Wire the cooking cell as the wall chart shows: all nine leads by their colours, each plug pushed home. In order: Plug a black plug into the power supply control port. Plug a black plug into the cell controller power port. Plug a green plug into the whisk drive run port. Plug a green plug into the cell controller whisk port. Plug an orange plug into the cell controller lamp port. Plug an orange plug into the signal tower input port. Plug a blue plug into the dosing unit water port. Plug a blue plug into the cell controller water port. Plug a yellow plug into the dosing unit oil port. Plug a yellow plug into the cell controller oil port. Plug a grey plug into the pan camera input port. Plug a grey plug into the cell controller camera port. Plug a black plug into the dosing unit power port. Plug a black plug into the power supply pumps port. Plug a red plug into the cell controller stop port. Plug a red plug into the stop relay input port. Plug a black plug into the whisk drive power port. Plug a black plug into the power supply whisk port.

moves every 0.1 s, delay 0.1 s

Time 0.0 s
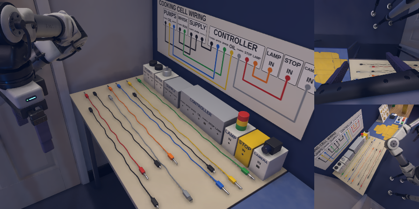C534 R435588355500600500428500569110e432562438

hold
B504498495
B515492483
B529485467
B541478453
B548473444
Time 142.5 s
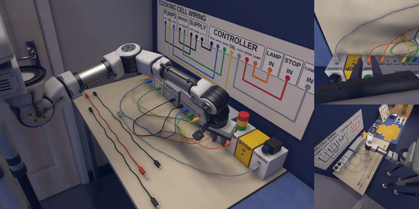C534 R549651422522593528419501558024e470592470

R452501536499482501500e468496532
R452501536500481501500e466495530
R451501536500482501500e464495528
R451501536500482501500e462497527
R452500535500482501500e460497526
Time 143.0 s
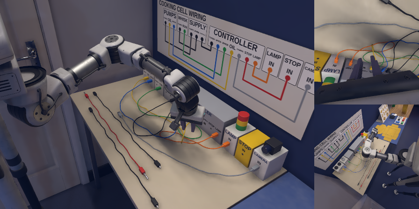C534 R524651441512594533405502530024e452590486

R452501535500482501500e458498524
R451501535499482501500e455498522
R451501535499481501500e452499520
R452500535500482501500e450499518
R452500534500482501500e448499515
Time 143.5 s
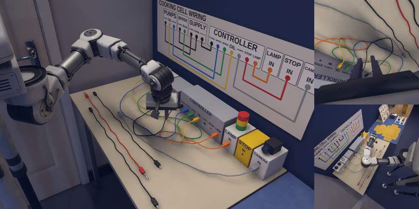C534 R499651459500594534400501498024e428589497

R452500534500482500500e447499511
R452502534500482500500e445500508
R452504534499482501500e444502505
R454511532499482501500e447505502
R457518530500483500500
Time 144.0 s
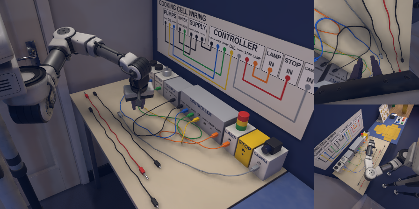C534 R474653476489594531406501466024e399590501

R465522524500486500500
R474521518500489501500
R484516511500493501500
R490510507
R495505503
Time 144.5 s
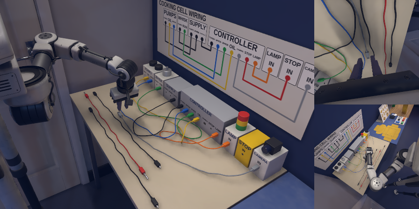C534 R459662486483594528415500448024e386595501

R498502502
hold
hold
hold
R498507504500502500495
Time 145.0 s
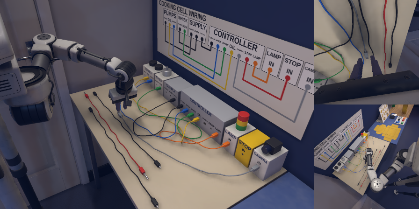C534 R458663487483594528415500448024e385595501

R496515509500503500500
R494522512500504500500e490507499
R494525513500504500500e490508499
R495523510e491509500
R496519507e496509500
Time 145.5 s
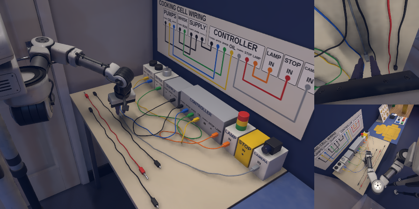C534 R456674492484594529412500453019e381599500

R498513504
R499509503
hold
hold
R500501501500500500481
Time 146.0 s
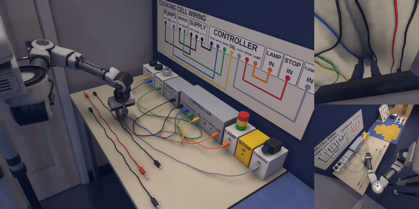C534 R455677493485594529412500453019e380601500

hold
hold
hold
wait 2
R500499500
R503490498500502500500
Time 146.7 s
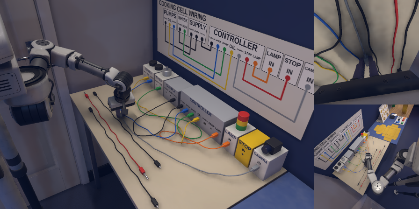C534 R455677494485594529412500453013e380601500

R506479496500505500500
R511468493500511500500
R516464491500516500500e506480499
R523468487500518500500e515480500
R529475483500519500500e523485502
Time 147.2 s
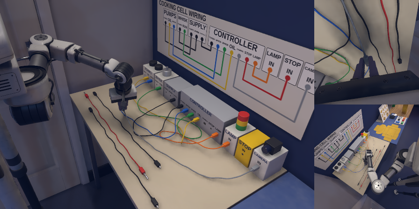C534 R462662490491594532404501472013e383593500

R534485480500519500500e530493504
R537493479500519500500e535497504
R538498478500520500500e537500503
R538499478500520500500e536501502
R538500478500519500500e536502501
